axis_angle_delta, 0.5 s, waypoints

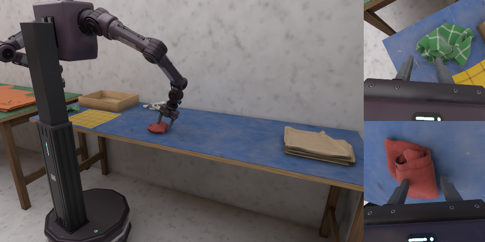R 351 -364 41, -9 37 -92, 21 -90 -38, 63. L 129 421 156, 8 46 -88, 94 -32 -8, 43. Base. Camera -706 -1258 576, 76 55 -35, 59 -81 0

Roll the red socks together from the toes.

right position: 0.0 0.3 -1.4; rotation: -0.81 -0.40 -0.43 0.2
left position: 0.0 0.0 0.0; rotation: -0.99 0.08 -0.11 0.1
base: 0.0 0.0 0.0
